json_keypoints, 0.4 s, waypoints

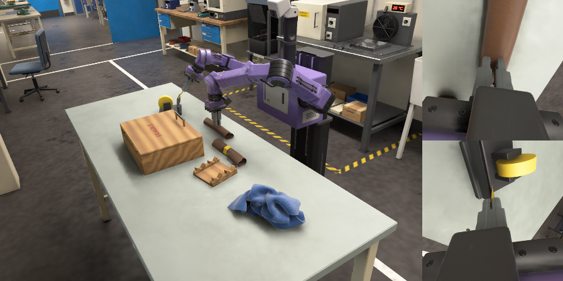R 453 -388 1002, 56 -24 -80, 73 -31 61, 1. L 443 -49 925, 1 0 -100, -100 -3 -1, 9. Base. Camera 1118 1264 1644, -38 -79 -48, -88 47 -8
{"right": {"points": [385.9, -359.7, 1097.3, 445.0, -384.9, 995.3, 460.7, -391.6, 1008.4]}, "left": {"points": [442.4, -48.8, 1045.1, 429.0, -49.1, 925.0, 457.8, -48.1, 925.2]}, "base": [0.0, 0.0, 0.000]}

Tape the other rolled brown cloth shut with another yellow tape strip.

{"right": {"points": [386.0, -359.4, 1097.5, 445.7, -385.1, 996.2, 460.3, -391.3, 1008.3]}, "left": {"points": [452.2, -48.2, 1041.8, 438.2, -48.3, 921.7, 467.6, -47.3, 921.9]}, "base": [0.1, 0.0, 0.000]}
